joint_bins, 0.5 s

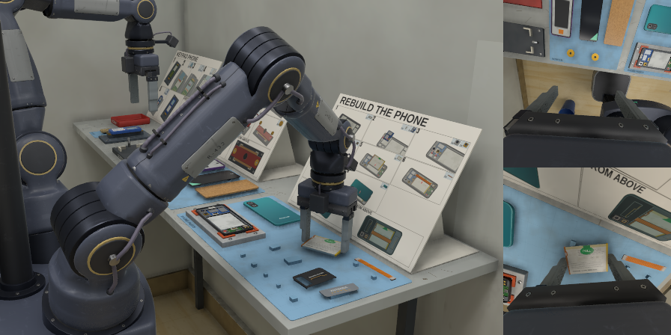R joints -1 45 11 85 -32 59 4, 536 -153 20, 0 0 -100, 40 -92 0, 78. L joints -5 -3 -11 96 -21 85 -5, 355 345 241, 0 0 -100, 0 -100 0, 110. Torso joints 508. Base. Camera -146 -949 515, 51 80 -31, 85 -53 0

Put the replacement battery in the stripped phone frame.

105 117 126 139 136 134 169 167 128 128 128 128 128 128 128 255 128 128 128 128
